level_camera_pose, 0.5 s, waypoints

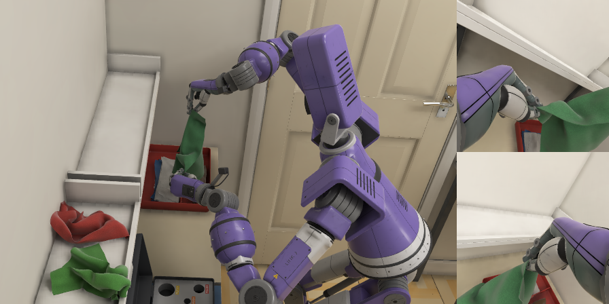R -29 898 1427, -29 96 -3, -75 -21 62, 0, tips 15 39 125, 25 48 125, 6 50 127, -10 43 56. L -44 1041 1284, -9 38 92, 100 6 8, 0, tips 14 -41 125, 25 -49 125, 6 -48 125, -10 -43 56. Base. Camera 1305, 6 59 80, 100 -9 0
R493725607471596497425479562000t500500500i500500500m500500500r500500500 L489760571491538592600506508000t500500500i500500500m500500500r500500500 B500500500

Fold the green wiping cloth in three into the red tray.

R492726612472596490416481550000t502523491i496492497m499486492r500499500 L489753569495556582600508501000t502480492i496509497m499508496r500501501
